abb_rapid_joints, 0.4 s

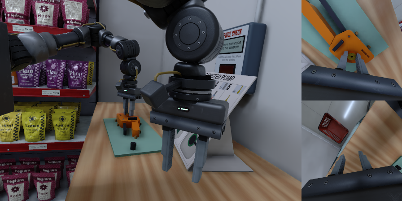R joints 114 4 -120 68 -73 32 93, 619 -111 116, 0 0 -100, -86 51 0, 42. L joints 125 53 -134 110 -69 14 -166, 472 420 59, 0 0 -100, -79 62 0, 25. Torso joints 625. Base. Camera 553 -383 281, 2 98 -19, 100 -1 7
T_ROB_R: MoveAbsJ [113.7,4.1,-119.5,67.5,-73.4,32.5,92.8], vmax, fine, tool0;
T_ROB_R: g_MoveTo 41.9;
T_ROB_L: MoveAbsJ [125.4,52.8,-134.4,110.2,-69.0,14.3,-166.2], vmax, fine, tool0;
T_ROB_L: g_MoveTo 25.1;
Set_torso [625.0];
Set_base [0.0,0.0,0.0];

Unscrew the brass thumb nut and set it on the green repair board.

T_ROB_R: MoveAbsJ [113.7,4.2,-119.5,67.6,-73.3,32.4,92.8], vmax, fine, tool0;
T_ROB_L: MoveAbsJ [124.1,53.4,-131.9,110.0,-70.7,13.9,-135.2], vmax, fine, tool0;
T_ROB_L: g_MoveTo 20.5;
